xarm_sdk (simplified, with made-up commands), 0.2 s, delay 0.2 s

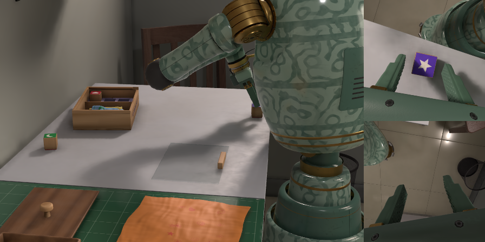R 439 -300 148, 0 0 -100, 94 -34 0, 58. L 295 16 55, -25 -35 -90, -81 59 -1, 58. Base. Camera -1177 1240 650, 80 -51 -33, -54 -84 0
right.set_servo_cartesian([439.4, -299.8, 148.5, 179.8, -0.2, 70.2])
right.set_gripper_position(447)
left.set_servo_cartesian([294.9, 15.7, 55.5, -179.7, -25.7, -126.3])
left.set_gripper_position(447)
base.move(0.0, 0.0, 0.0)

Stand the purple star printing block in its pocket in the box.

right.set_servo_cartesian([439.4, -299.8, 148.4, 179.8, -0.2, 70.1])
left.set_servo_cartesian([294.9, 14.7, 37.0, -179.5, -25.7, -126.3])
base.move(0.1, -0.1, 0.0)
